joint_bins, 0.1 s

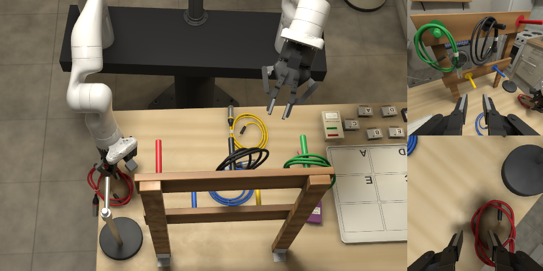R joints 18 38 11 89 -20 45 48, 606 -184 870, 15 15 -98, 71 -71 1, 42. L joints 54 -6 43 105 -12 22 19, 593 210 1224, 80 -28 -53, -33 -95 0, 26. Camera 1172 37 2215, -45 0 -89, -3 100 2

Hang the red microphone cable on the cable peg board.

125 131 126 128 128 127 133 125 128 128 128 128 128 128 128 78
